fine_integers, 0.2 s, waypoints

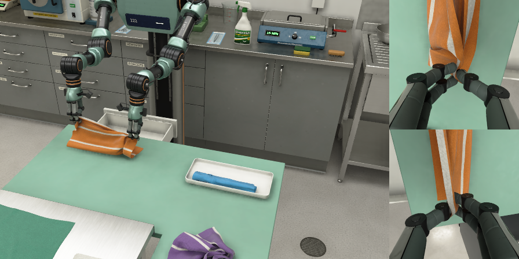R 677 -116 960, 19 6 -98, 98 0 19, 0, tips 0 -4 145, 12 1 146, -12 3 148. L 678 147 926, 15 -5 -99, -99 0 -15, 0, tips 0 12 145, 12 -4 146, -12 -1 147. Base. Camera 1964 764 1884, -81 -23 -55, -28 96 1
67692,-11560,95983,21418,21532,2627,0,0,-374,14458,1152,100,14616,-1151,330,14787,67829,14697,92598,-21581,21753,-2202,0,0,1187,14530,1151,-387,14606,-1152,-97,14664,0,0,0

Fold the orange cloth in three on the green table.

66393,-11597,94758,21469,21590,2547,0,0,2054,12939,1152,-1741,13489,-1151,-1929,13500,66437,14653,91366,-21576,21795,-2140,0,0,-1392,13080,1152,1521,13556,-1152,1885,13479,-96,-6,0
